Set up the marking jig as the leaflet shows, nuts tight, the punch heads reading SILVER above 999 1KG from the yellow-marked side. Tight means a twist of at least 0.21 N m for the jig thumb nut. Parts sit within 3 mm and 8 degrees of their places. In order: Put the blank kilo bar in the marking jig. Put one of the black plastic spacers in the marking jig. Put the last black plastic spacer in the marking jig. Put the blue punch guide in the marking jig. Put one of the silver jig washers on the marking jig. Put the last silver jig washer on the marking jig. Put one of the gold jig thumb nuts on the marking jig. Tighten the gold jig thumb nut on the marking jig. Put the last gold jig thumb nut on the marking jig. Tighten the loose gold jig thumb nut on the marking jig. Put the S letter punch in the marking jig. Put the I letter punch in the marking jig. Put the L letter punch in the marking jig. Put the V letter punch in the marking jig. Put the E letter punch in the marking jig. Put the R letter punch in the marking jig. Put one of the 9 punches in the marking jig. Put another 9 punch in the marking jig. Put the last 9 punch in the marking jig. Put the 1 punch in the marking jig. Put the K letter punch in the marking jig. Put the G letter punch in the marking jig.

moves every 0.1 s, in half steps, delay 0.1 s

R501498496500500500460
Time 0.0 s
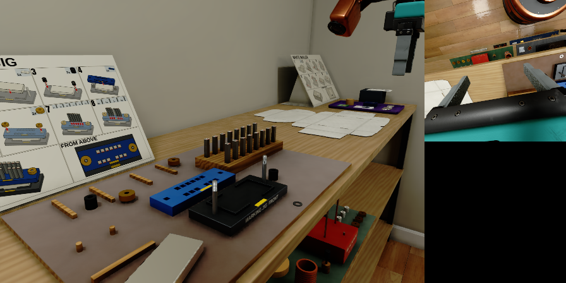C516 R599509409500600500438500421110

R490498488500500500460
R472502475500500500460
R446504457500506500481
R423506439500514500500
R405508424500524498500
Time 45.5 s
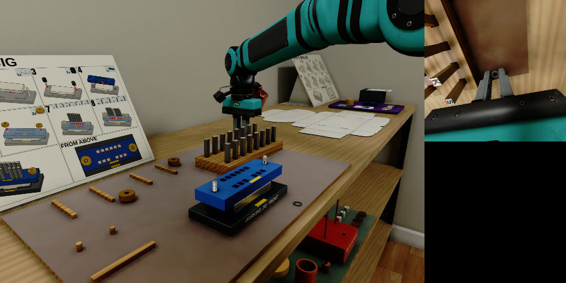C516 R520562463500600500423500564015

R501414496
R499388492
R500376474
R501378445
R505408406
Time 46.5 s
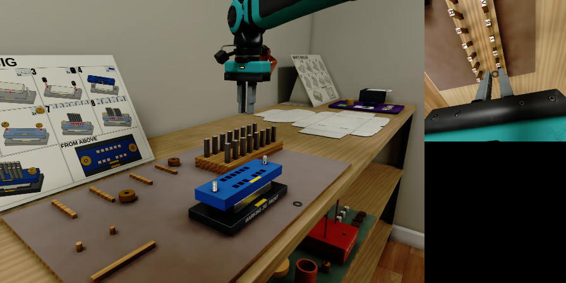C516 R521535437500600500423500564015

R506498343
R508498343
R508496341
R508496343
R507496345
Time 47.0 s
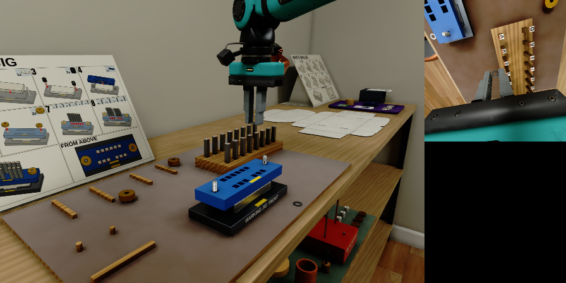C516 R522535407500600500423500564015

R506500353
R507512373
R504524399
R502536436
R502538464
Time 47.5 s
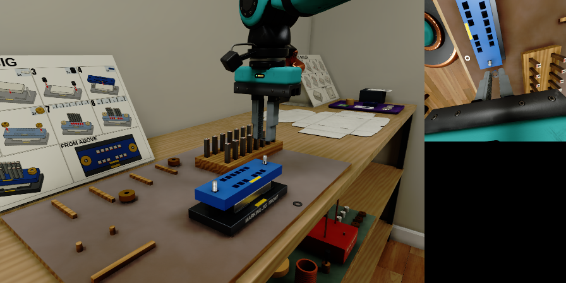C516 R523538381500600500423500564015

R500530486
hold
hold
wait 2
R502500498
R502504498
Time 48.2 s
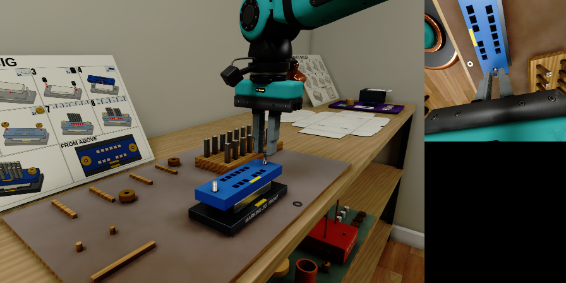C516 R523542379500600500423500564015

R502508498
R500510498
R500510498
R500512500
R500514498
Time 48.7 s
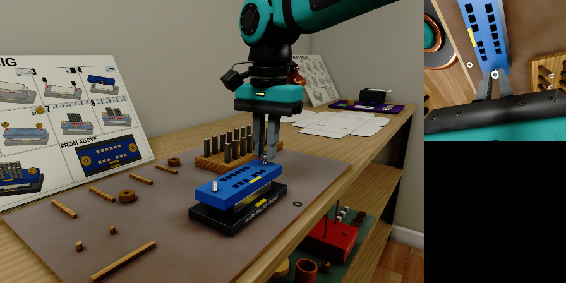C516 R523544379500600500423500564014

R500514498
R500514498
R500510498
hold
hold
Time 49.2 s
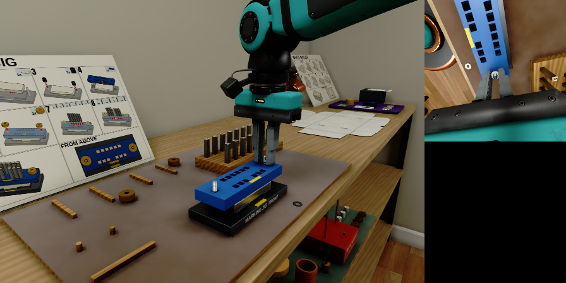C516 R523547379500600500423500564015

hold
hold
R500498498500500500510
hold
hold
hold
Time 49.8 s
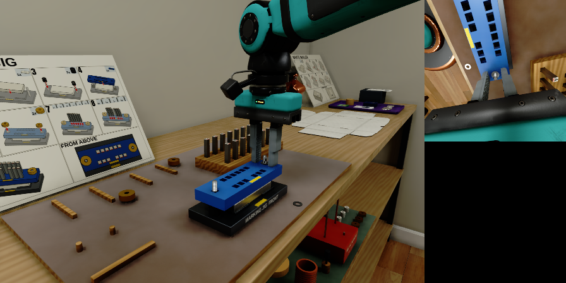C516 R523547379500600500423500564025

R502498498
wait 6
R502480498
R505458497
R515434484
R530426468
R552446442
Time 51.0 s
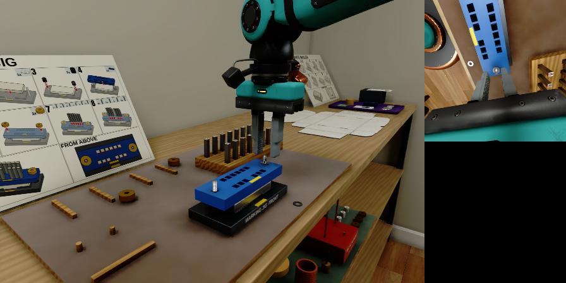C516 R524541378500600500423500564025

R569480424
R567530428
R551568446
R528588468500500500500
R512588486
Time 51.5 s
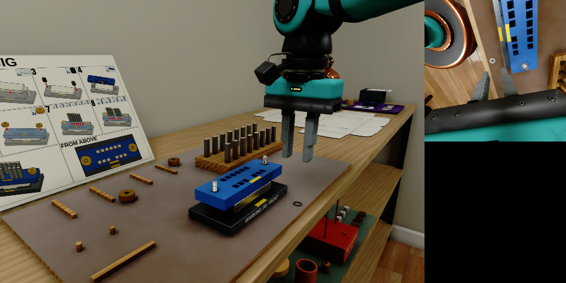C516 R535543366500600500423500564025

R505572493
R503554496
R502532498
R502516498
hold
